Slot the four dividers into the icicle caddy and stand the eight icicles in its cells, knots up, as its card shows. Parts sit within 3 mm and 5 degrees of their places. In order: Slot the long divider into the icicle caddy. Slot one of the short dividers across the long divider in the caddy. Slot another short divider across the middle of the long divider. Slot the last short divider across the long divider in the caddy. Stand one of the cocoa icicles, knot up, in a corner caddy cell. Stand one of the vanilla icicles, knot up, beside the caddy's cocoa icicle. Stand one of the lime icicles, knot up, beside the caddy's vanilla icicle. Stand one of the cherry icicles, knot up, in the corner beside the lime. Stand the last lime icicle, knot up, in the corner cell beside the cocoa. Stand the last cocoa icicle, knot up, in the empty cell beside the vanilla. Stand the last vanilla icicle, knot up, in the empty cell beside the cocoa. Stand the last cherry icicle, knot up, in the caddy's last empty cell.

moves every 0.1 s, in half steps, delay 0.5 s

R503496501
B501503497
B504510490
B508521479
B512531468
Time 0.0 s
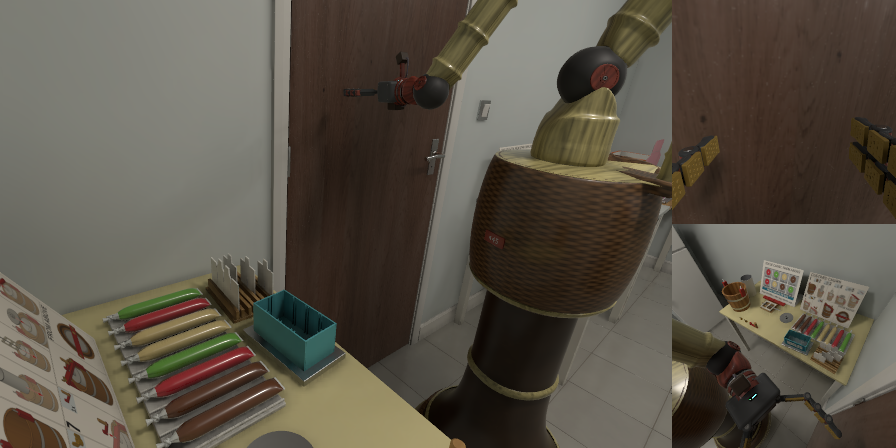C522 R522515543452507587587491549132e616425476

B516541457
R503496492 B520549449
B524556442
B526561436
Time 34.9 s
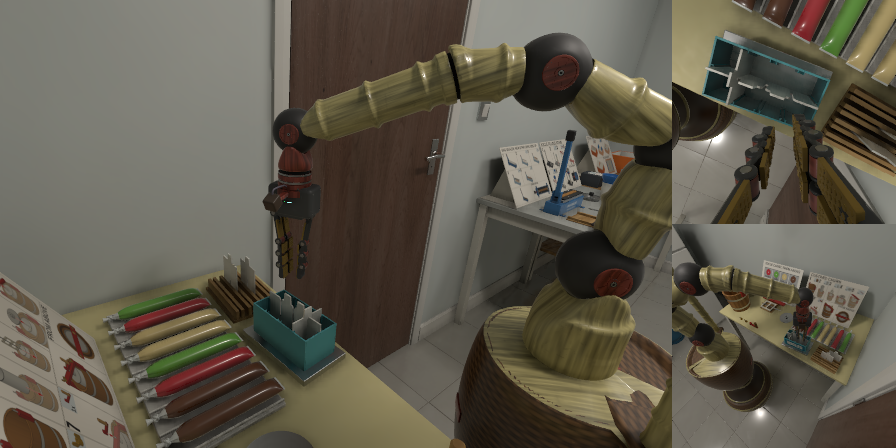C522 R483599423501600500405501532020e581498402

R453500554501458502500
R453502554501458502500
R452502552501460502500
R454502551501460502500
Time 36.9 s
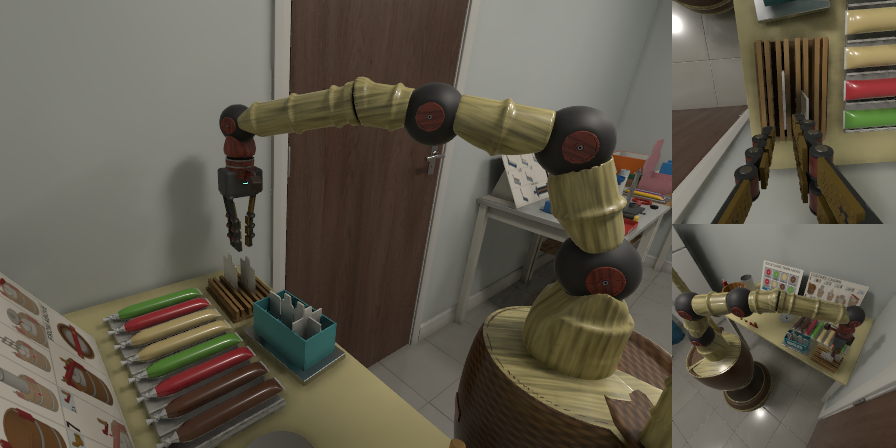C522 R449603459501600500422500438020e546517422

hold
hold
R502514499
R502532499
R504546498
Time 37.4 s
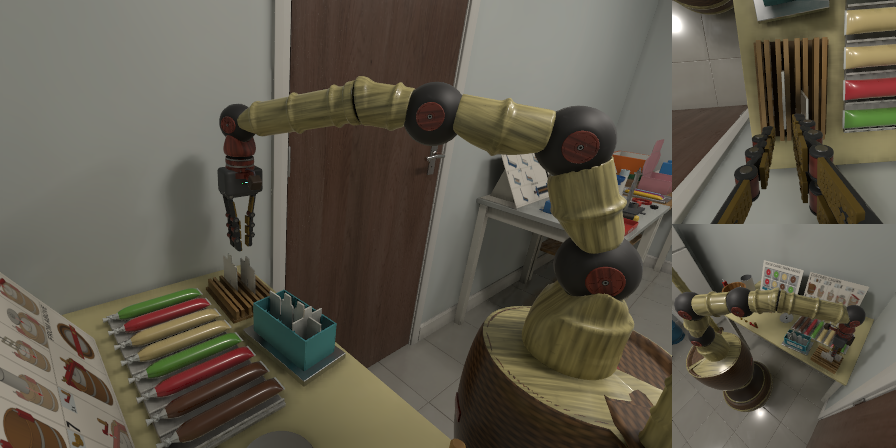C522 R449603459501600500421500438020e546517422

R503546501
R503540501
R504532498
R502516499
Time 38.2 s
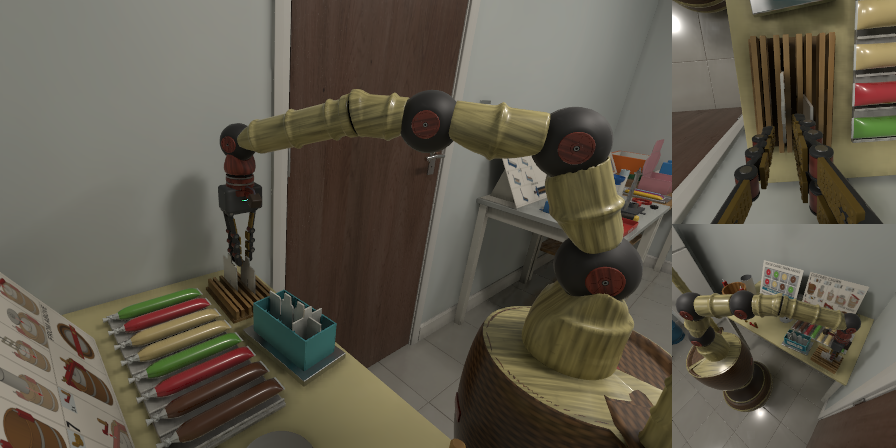C522 R448614459501600499421500438020e545521423

hold
hold
hold
hold
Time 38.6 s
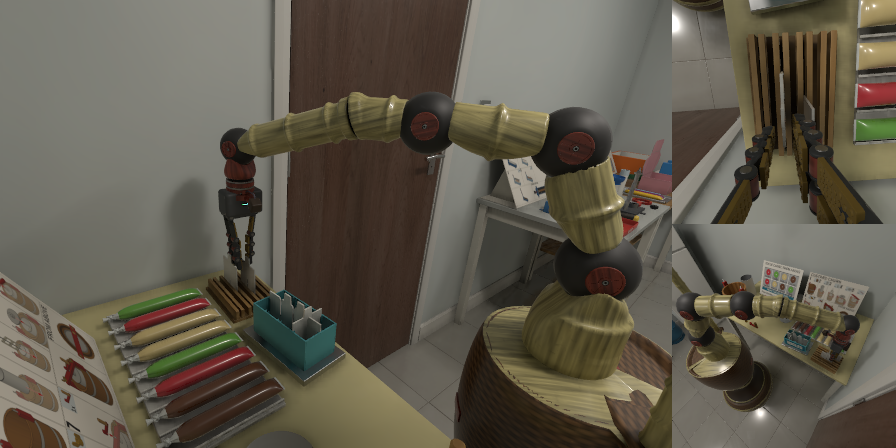C522 R449615458501600500421500438020e544521423

hold
hold
hold
hold
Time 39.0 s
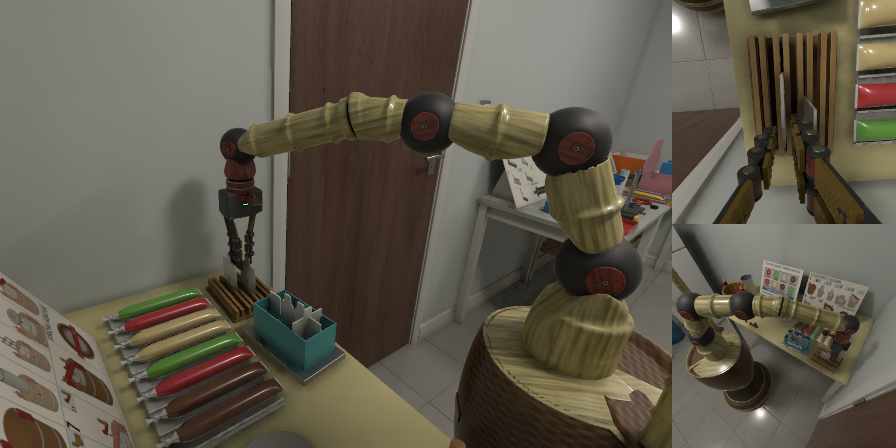C522 R449615458501600500421500438013e544521423

hold
hold
hold
hold
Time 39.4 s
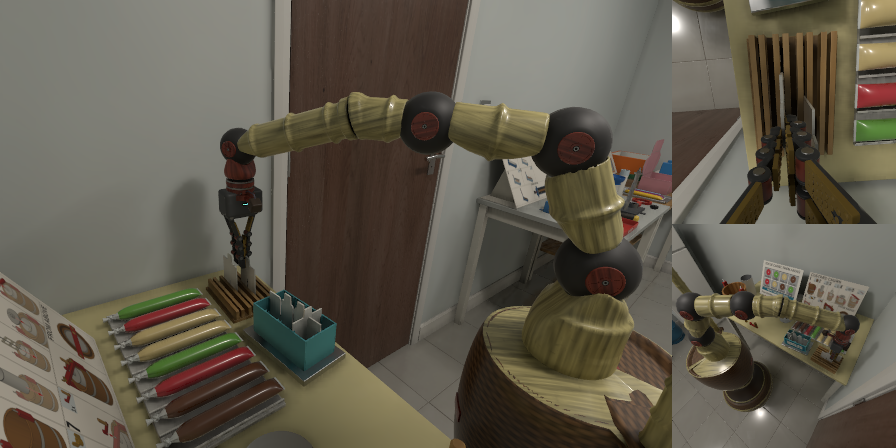C522 R449615458501600500421500438002e544521423

R503498501
hold
hold
R502470499
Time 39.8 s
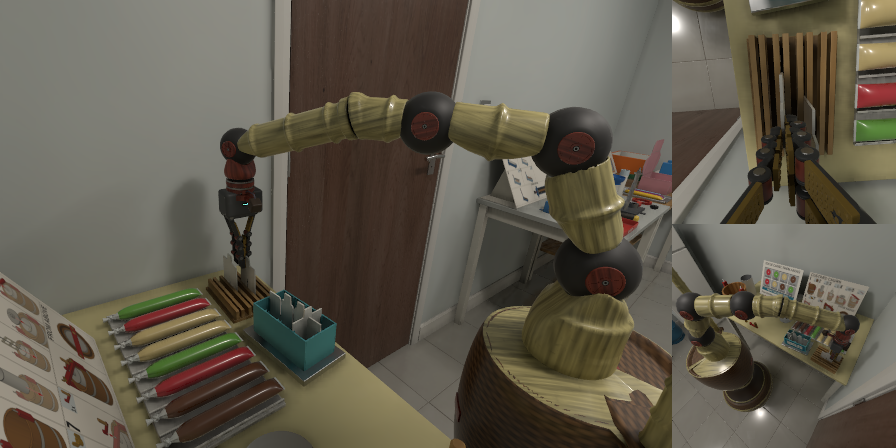C522 R449615458501600500421500438001e544521423

R502440499
R502404499
R504390498
R505382497500504500500
R509388491500508500500
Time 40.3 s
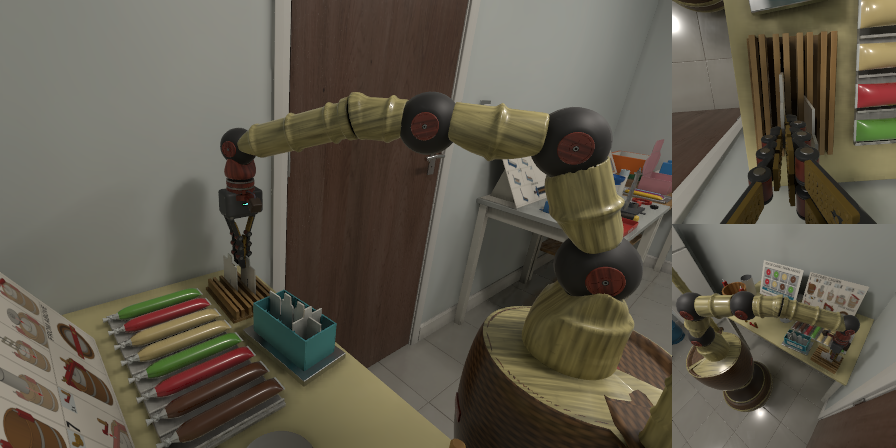C522 R449615458501600499421500438001e544521423

R522420476500520500500
R534454464502532499500
R543482455504538498500
R542490453504540498500
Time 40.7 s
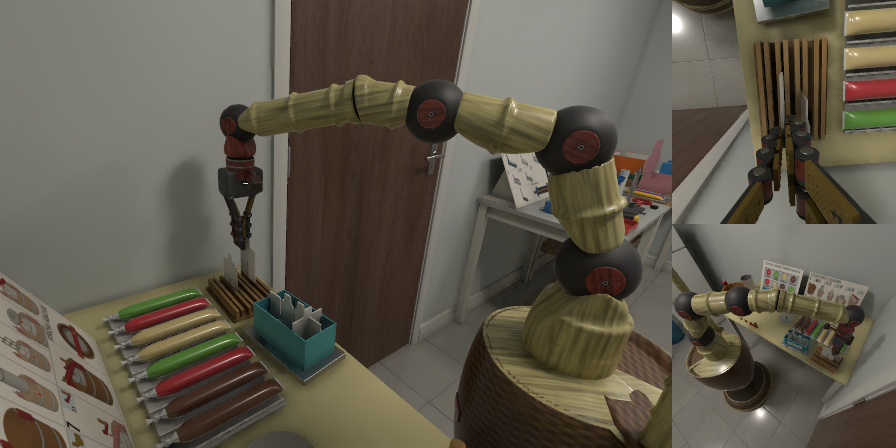C522 R449600458500600500422500438001e546515422

R541496456502540499500
R541498456502540499500
R541496456502540499500
R543496455502540499500
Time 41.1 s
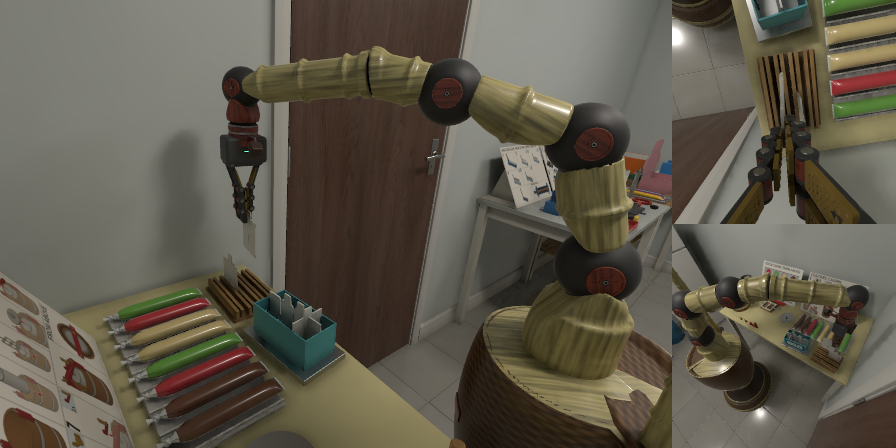C522 R452584454500600500414500449001e552507419

R543496455502540499500
R542496458502540499500
R542496458502540499500
R541496456502538499500
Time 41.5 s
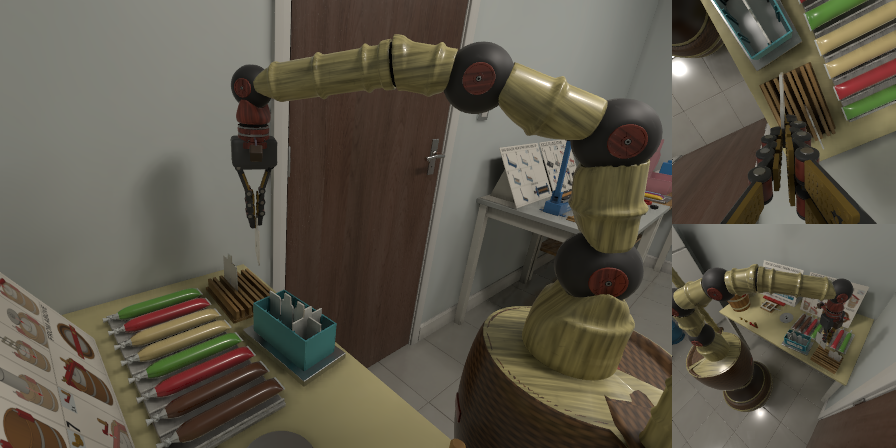C522 R460583445501600503403502475001e560501413

R543496455502538499500
R541494456502540499500
R542496458502540499500
R542496458502540499500
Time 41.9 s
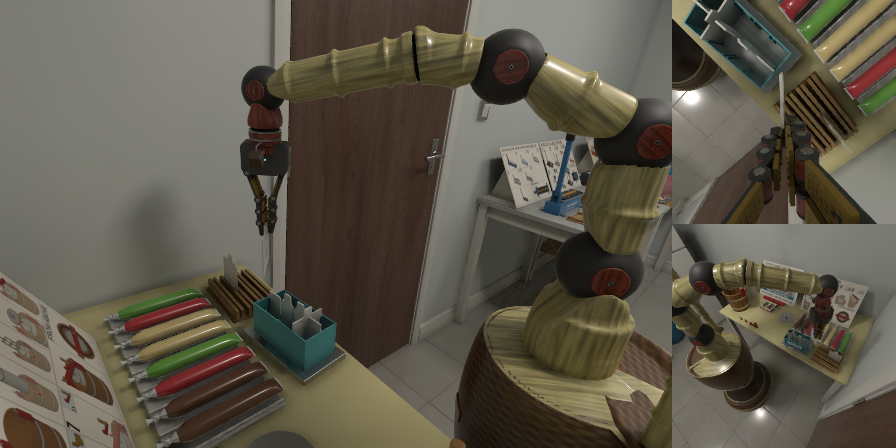C522 R469583436502600504400502503001e568497407

R542496458502540499500
R542498458504540498500
R540504458502538499500
R535514463502534499500
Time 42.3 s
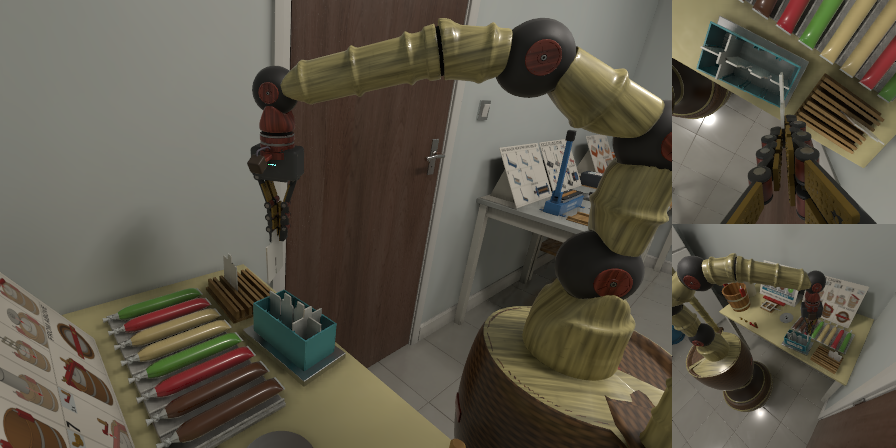C522 R477583427503600506405502530001e576493403

R524528477500522500500
R514536491499510498500
R506526499499504498500
hold
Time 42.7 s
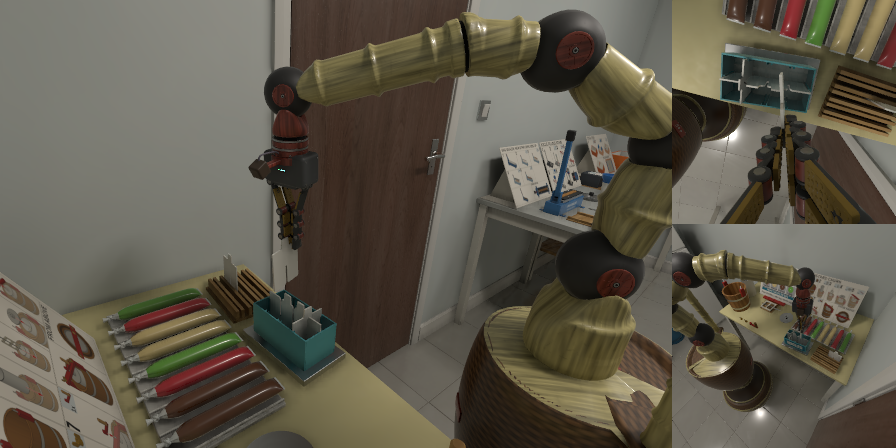C522 R485582418505600507417501556001e583491399

hold
hold
hold
Re504536500
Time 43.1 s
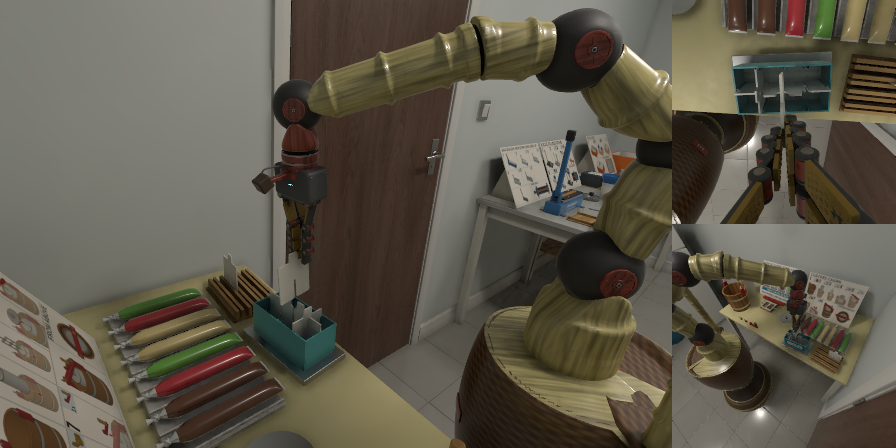C522 R490588413507600507427501569001e585491398

hold
hold
R502500499
R500506500
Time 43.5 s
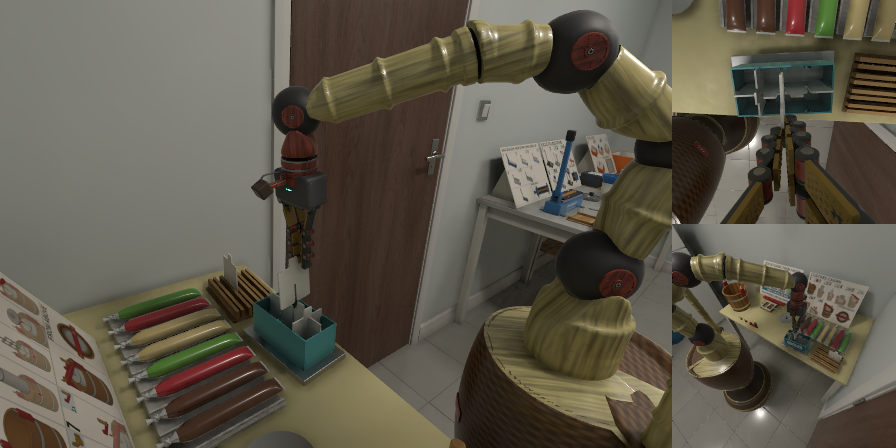C522 R490589413508599507428501569001e585491398

R500510500
R501514502
R503514501
R503516501
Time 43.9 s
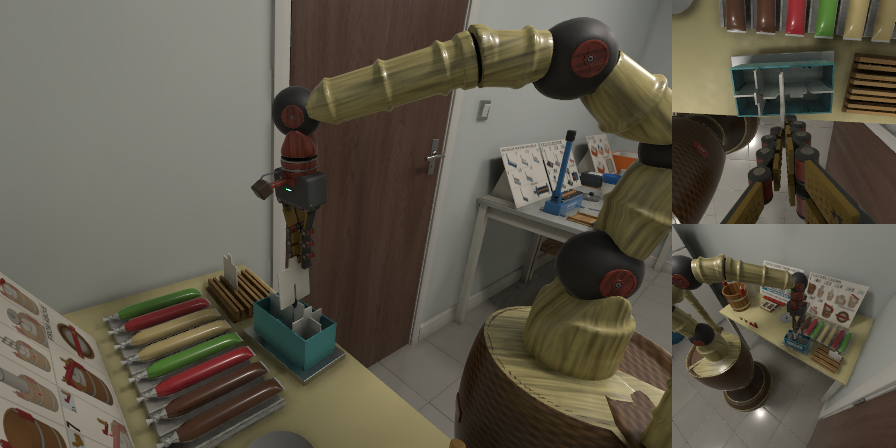C522 R490589413507599507428501569001e585493398

R503512501
R503510501
R500506500
R499504498498500501500
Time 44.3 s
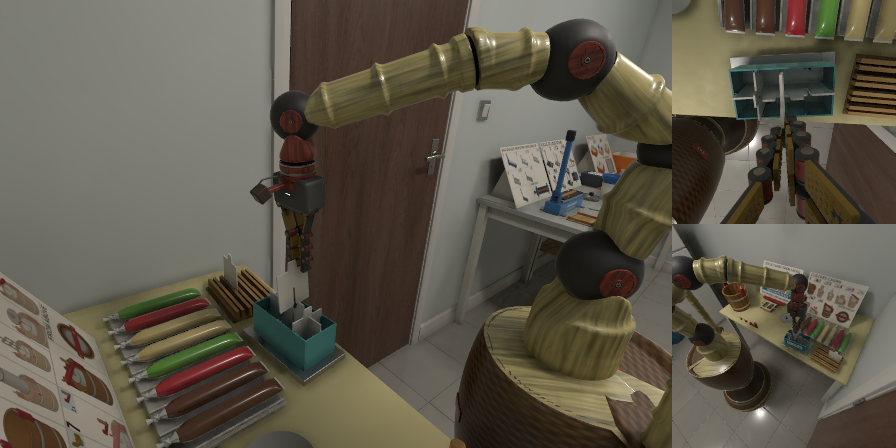C522 R489592412508599507428501569001e585494398

R500502500496500502500
R504502505494500505500
R507506505493500508500
R509508505491500509500
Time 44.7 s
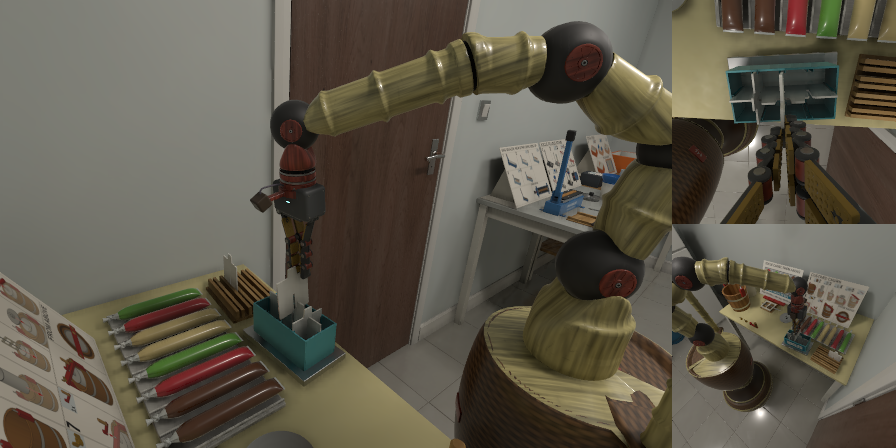C522 R489595412508599507428501569001e584495398

R507510505493500508500
R507514505492500506500
R504520505495500504500
R504524505
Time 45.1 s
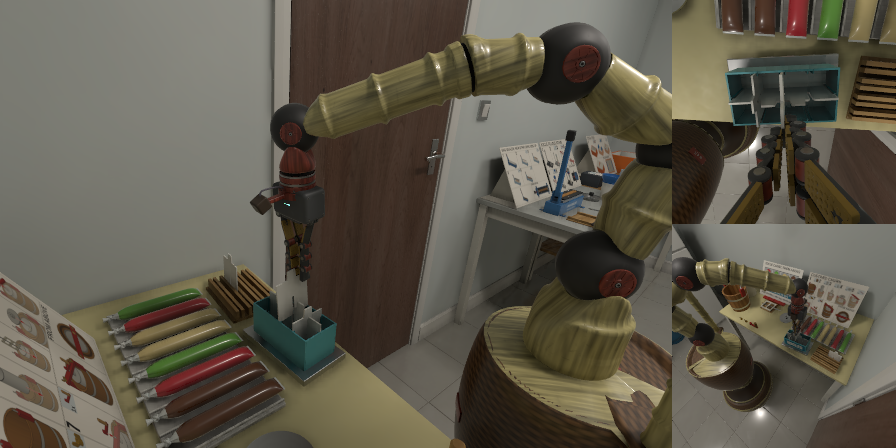C522 R489596412507600505428501569001e584495398

R504526503
R504526500
R503530501
R503536501
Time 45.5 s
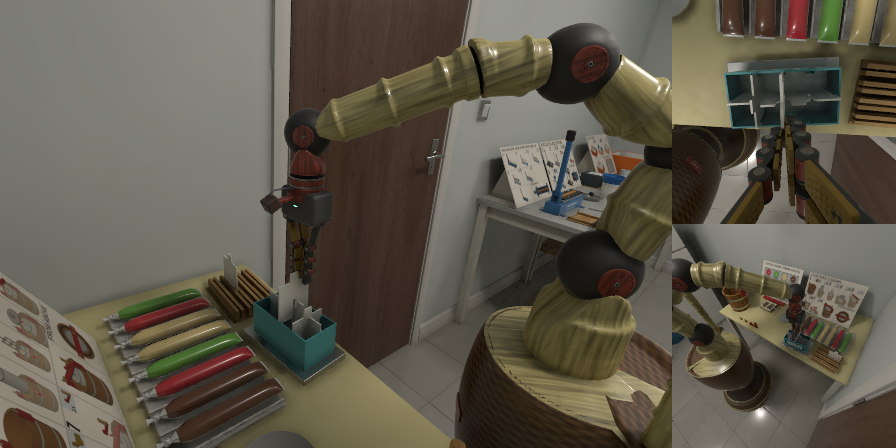C522 R490599413501600500428501569001e587495399

R503536501
R503530501
R503520501
R503512501
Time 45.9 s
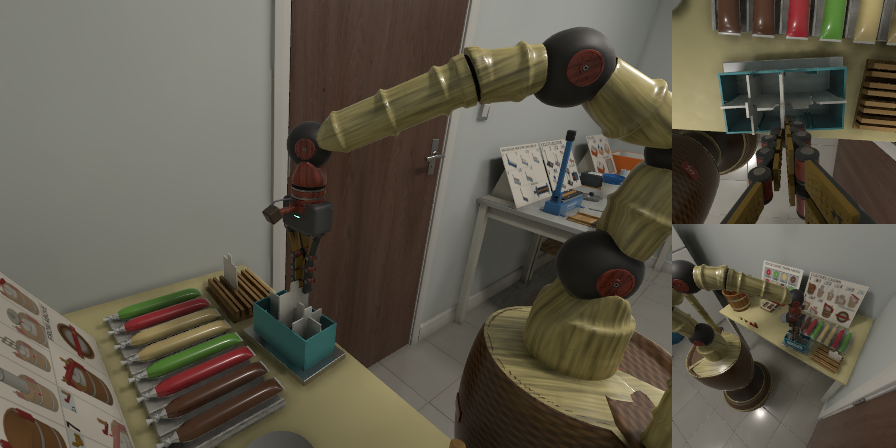C522 R491605414501600499428501569001e587496399

hold
hold
R503498501500500500510
R503498501499500498508
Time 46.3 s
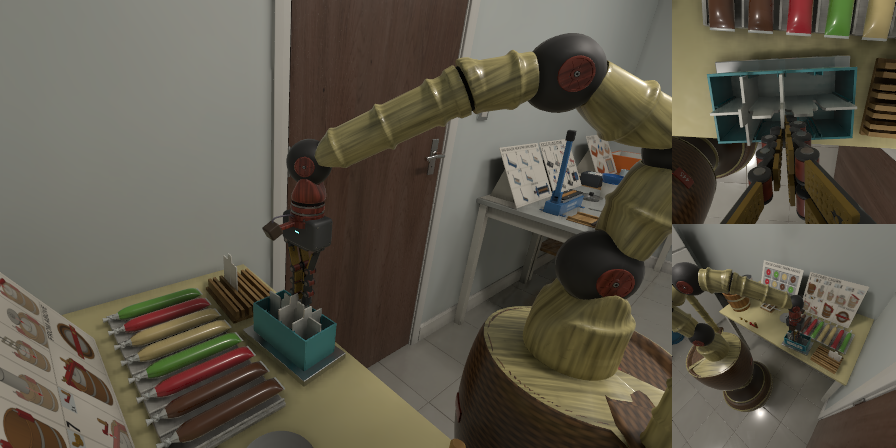C522 R491612414501600499428501569001e584498400

Re504526498
hold
hold
Re502514499
hold
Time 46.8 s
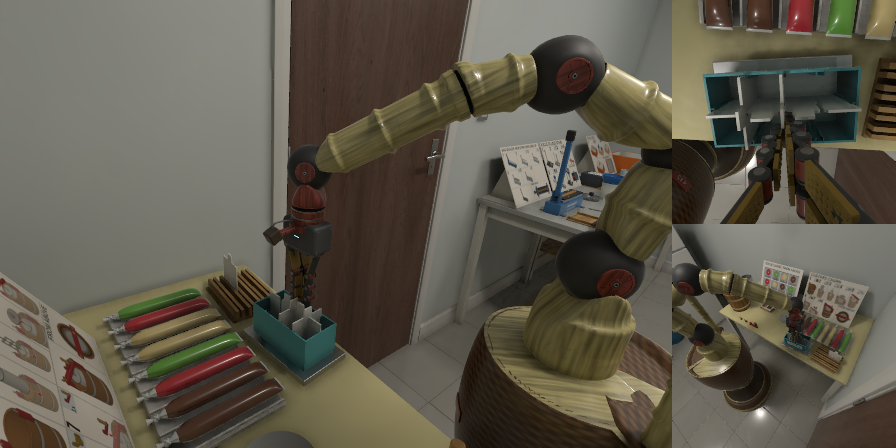C522 R491614414500600499428501569001e584499400

hold
hold
R503470501
R500440504500498500506e511488499
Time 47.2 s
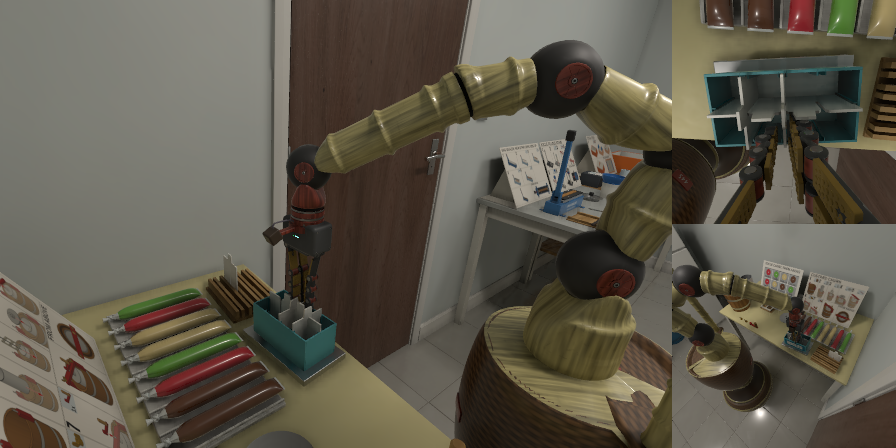C522 R491614414501600499428502569013e584500400

R490414512501492502500e507484501
R482418522500482500500e492490506
R464446535498472501500
R453484545500464500500
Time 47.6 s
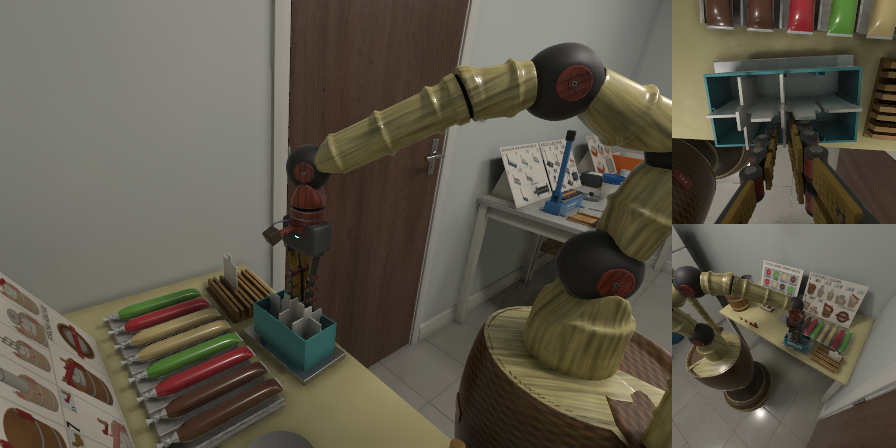C522 R491614414501600499428502569013e584501400

R448506549500460500500
R448504548500458500500
R449502547501458502500
R450502549501458502500
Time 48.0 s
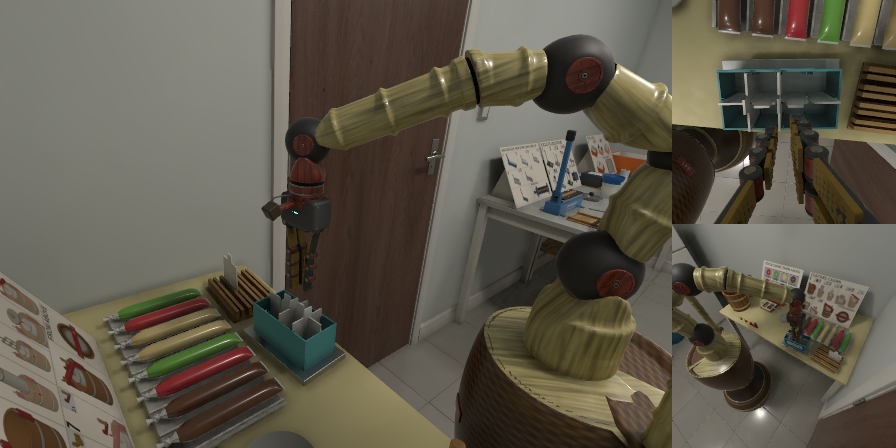C522 R489600416500600499424501565014e587498400

R450502549501458502500
R450502549501460502500
R449502547501460502500
R449502547501460502500
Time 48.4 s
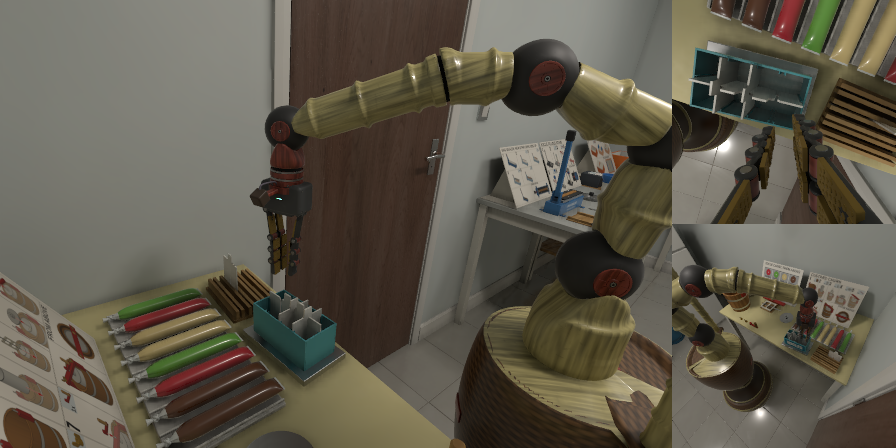C522 R478599425501600499410502543020e576501404

R449502547501458502500
R450504549501458502500
R449502547501458502500
R449502547501460502500
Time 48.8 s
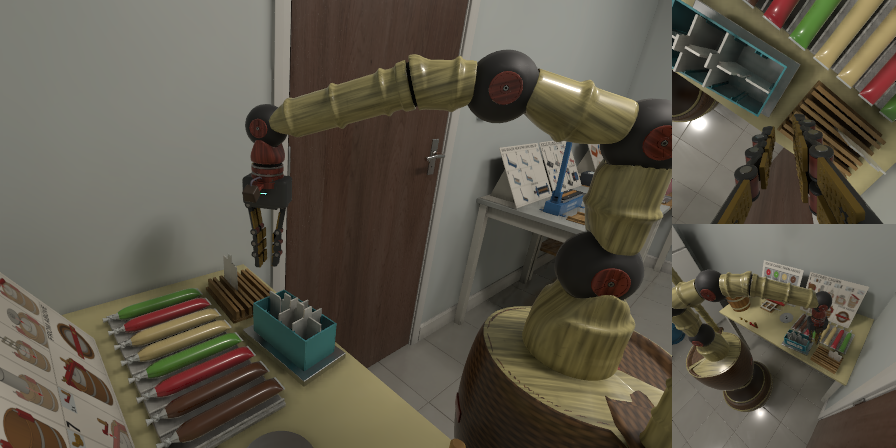C522 R468600434501600499401501514020e565505409

R449502547499460503500
R449502547499460503500
R451502546501460502500
R456502541501464502500
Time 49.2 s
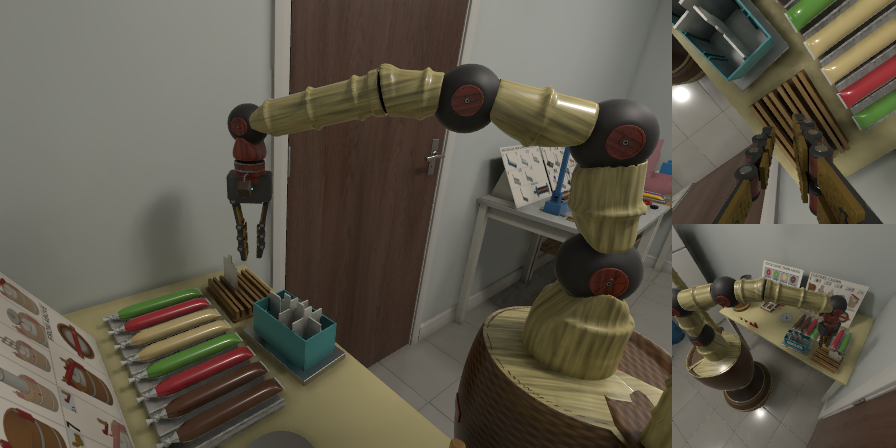C522 R457601444501600499401501485020e555511414

R466502534501470502500
R476498523502480504500
R490496512502490504500
R499496503501496502500
